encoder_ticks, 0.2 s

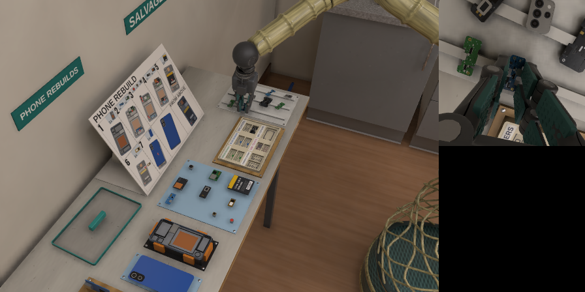R joints 117 21 48 79 -61 -72 -40, 879 -125 878, -1 -11 -99, -99 11 0, 18. Torso joints 521. Base. Camera 720 1119 1904, 14 -70 -70, -98 -20 0
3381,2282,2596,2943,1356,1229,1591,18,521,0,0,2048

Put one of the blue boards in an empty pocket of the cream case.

3394,2273,2600,2941,1369,1221,1597,14,521,0,0,2048
